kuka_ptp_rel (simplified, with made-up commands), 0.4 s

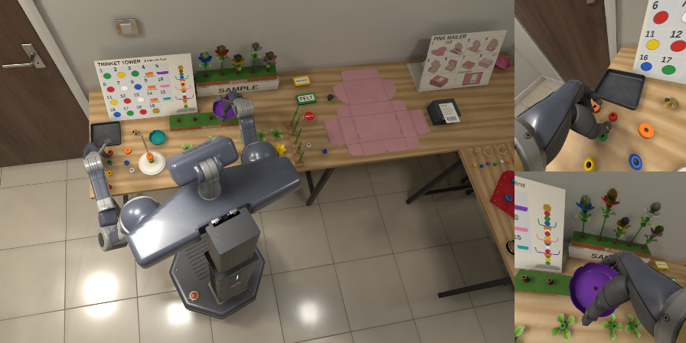R joints 35 18 -17 113 9 -87 31, 497 -306 190, 23 29 -93, 80 -61 0, 96, tips 16 -18 119, 21 106 124, 4 103 125, -13 98 122, -27 97 106. L joints 51 34 -61 75 27 -49 42, 611 253 59, 18 -39 -90, -91 -42 0, 25, tips 15 -19 124, 15 -74 125, 6 -44 74, -10 -40 66, -21 -39 59. Torso joints 591. Base. Camera -352 165 1685, 31 -27 -91, -50 -86 8

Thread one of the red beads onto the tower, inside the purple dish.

R: PTP_REL {A1 -5.90, A2 5.48, A3 -5.74, A4 3.55, A5 4.18, A6 -7.38, A7 2.68}
R: GRIP(92.9)
R: SET_ring({ring_x -0.6, ring_y -1.0, ring_z -0.2})
L: PTP_REL {A1 0.01, A2 -0.06, A3 -0.03, A4 -0.11, A5 -0.01, A6 0.15, A7 -0.04}
SET_torso({t1 0.9})
